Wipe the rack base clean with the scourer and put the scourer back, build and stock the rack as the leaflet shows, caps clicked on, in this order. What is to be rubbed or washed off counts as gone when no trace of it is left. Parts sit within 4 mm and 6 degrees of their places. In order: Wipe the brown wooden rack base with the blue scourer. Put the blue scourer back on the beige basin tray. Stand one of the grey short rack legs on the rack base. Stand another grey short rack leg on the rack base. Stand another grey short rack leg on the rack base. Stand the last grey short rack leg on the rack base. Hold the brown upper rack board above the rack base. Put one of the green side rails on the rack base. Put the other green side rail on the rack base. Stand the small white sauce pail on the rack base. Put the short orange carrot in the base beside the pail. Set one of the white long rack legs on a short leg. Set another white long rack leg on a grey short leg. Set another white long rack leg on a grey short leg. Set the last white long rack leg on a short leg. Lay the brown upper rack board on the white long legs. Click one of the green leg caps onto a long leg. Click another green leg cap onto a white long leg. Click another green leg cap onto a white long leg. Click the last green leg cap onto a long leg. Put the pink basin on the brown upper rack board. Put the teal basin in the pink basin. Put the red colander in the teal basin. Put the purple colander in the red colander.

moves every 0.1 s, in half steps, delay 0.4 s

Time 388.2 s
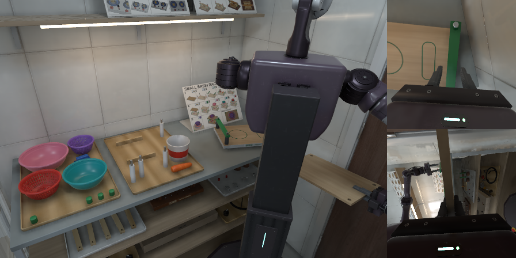C528 R687693475449506586503600495012e687605414 L628676608496597523598500519044e569580558

L398494455494494499500
L398494455492494502500e410484508
L398496455492494502500
L397496453494496501500
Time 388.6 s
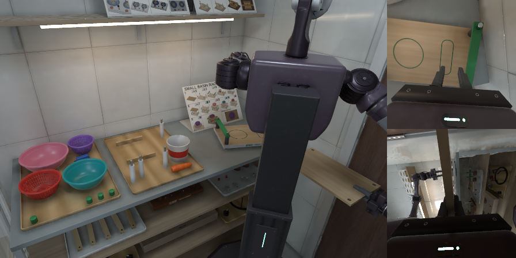C528 R686692475449500586500600500012e686608415 L610672600495598519598501522032e545576566

L398496455494496501500
L398496455492494502500
L398496455492494502500
L398494455494496501500
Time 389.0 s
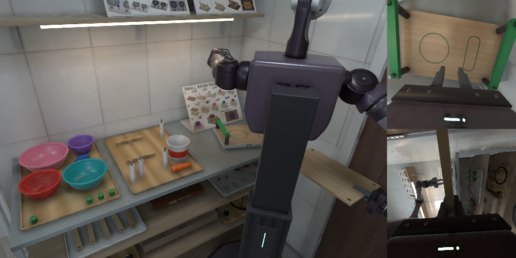C528 R687692475449500586500600500012e686608415 L588671590494599515597502525032e523573566

L398494455494496501500
L400494454494494501500
L400496456494494501500e418490444
L400498456494496501500
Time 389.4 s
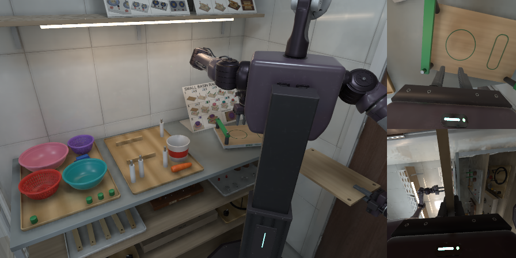C528 R686692475449500586500600500012e686608415 L566670580493599510596504529032e502572559

L400500454494496501500
L398502455494496501500
L398502457494494501500
L400504454494494501500
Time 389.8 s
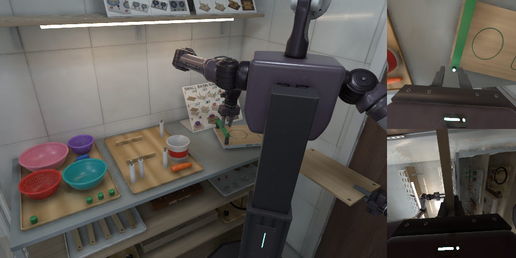C528 R687692475449500586500600500012e686608415 L544669570492600506594505532032e483570546

L402506454494496501500
L400508454494496501500
L403508458494494501500
L419506465494496501500
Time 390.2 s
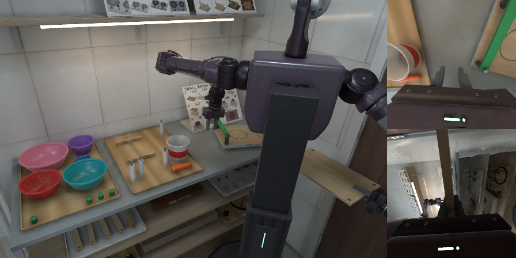C528 R686692475449500586500600500012e686608415 L523669560491600501593507536032e467571525

L441504474496498501500e489504441
L468502485498498500500
hold
hold
